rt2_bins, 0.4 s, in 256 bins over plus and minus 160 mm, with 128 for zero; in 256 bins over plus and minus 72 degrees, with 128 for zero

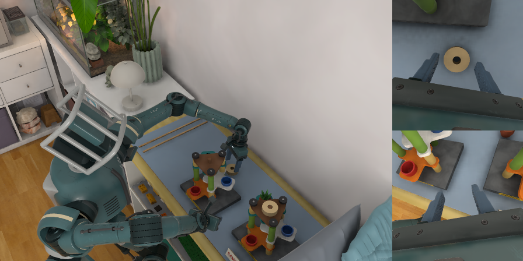R 436 105 126, 15 69 -71, 98 -22 0, 53. L 453 453 57, -16 -13 -98, -61 79 0, 70. Base. Camera 654 -850 1480, -20 71 -68, 97 24 -3

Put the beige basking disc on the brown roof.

0 128 128 128 128 128 128 131 128 128 110 128 128 128 93 128 128 128
